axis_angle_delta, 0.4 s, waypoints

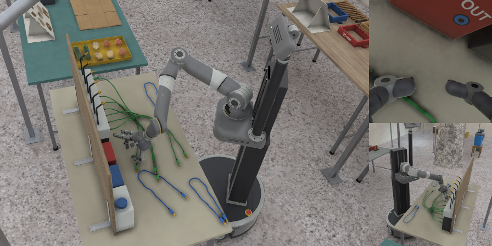R 595 285 833, 53 9 -84, 70 -61 37, 40, tips 0 -33 158, 30 122 159, 0 30 160, -30 125 157. Base. Camera 231 1498 2454, 5 -68 -73, -98 -17 9

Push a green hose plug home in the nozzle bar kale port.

position: 0.0 0.0 -1.9; rotation: 0.50 -0.79 0.35 0.2; gripper: 4.0; thumb: 0.0 0.0 0.0; index: 0.0 0.3 -0.3; middle: 0.0 0.0 0.0; ring: 0.0 0.0 0.0
base: 0.0 0.0 0.0
